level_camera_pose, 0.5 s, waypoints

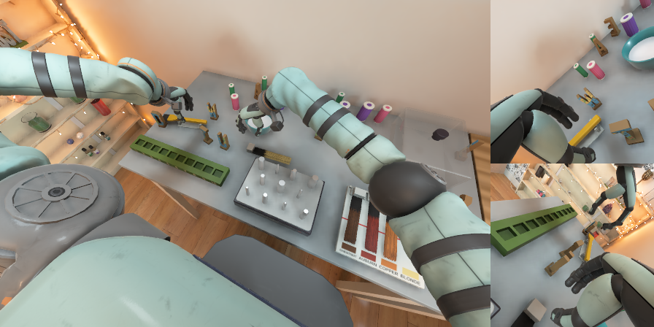R -12 444 384, 0 100 0, -92 0 39, 32, tips 13 17 104, 18 62 105, 3 62 105. L -211 404 433, 0 100 0, -22 0 -98, 39, tips 13 -14 105, 18 -65 105, 3 -65 105. Base. Head 28 52. Camera 1345, -5 86 51, 100 6 0
R497611346500600500408500539032t500500500i500500500m500500500 L447601358500600500478500402039t500500500i500500500m500500500 B500500500 E500500

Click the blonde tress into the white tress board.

R496631346500600500407500537032
